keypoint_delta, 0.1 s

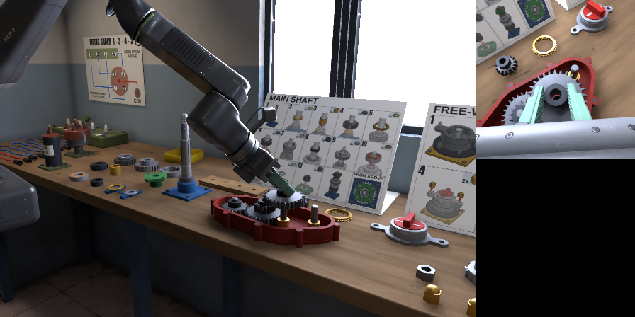R 97 268 758, 66 70 26, 36 0 -93, 32. Base. Camera 372, 0 26 97, 100 0 0

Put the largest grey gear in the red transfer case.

R500508500508499479493498521 B500500500
